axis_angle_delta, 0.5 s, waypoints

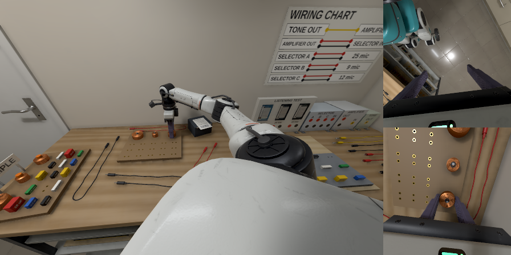R 477 -574 894, 0 0 -100, 50 -87 0, 47. L 270 330 1142, 0 0 -100, 0 100 0, 128. Base. Head -64 35. Camera 109 -80 1358, 36 -74 -57, -90 -44 0

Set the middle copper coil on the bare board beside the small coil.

right position: 0.0 0.0 0.0; rotation: -0.77 -0.63 0.13 0.1; gripper: 5.7
left position: 0.0 0.0 0.0
base: 0.0 0.0 0.0
head: 0.1 0.0
